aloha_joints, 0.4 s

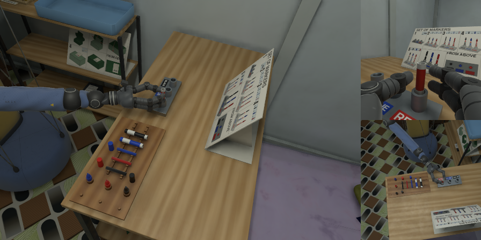R joints 14 12 -40 78 11 6 108, 900 62 89, 89 45 2, 45 -89 1, 27, tips 0 -26 177, 15 24 178, -15 25 178. Torso joints 877. Base. Camera 1149 -723 886, -12 64 -76, 96 28 8
[0.242, 0.203, -0.693, 1.359, 0.192, 0.112, 1.886, 0.18, 0.000, -0.026, 0.177, 0.015, 0.024, 0.178, -0.015, 0.025, 0.178, 0.877, 0.000, 0.000, 0.000]

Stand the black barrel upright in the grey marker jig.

[0.227, 0.242, -0.676, 1.538, 0.194, -0.153, 1.874, 0.18, 0.000, -0.026, 0.177, 0.015, 0.024, 0.178, -0.015, 0.025, 0.178, 0.877, 0.000, 0.000, 0.000]
